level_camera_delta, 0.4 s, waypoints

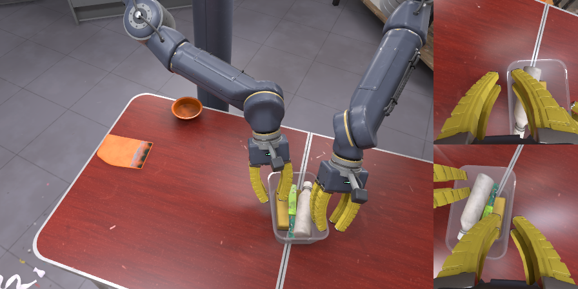R 142 719 398, 15 86 -49, -99 15 -4, 23. L 262 719 322, -12 85 -51, -99 -16 -4, 23. Camera 778, 0 79 61, 100 0 0

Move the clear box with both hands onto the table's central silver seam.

R499492502500500500499 L500491502500500500499
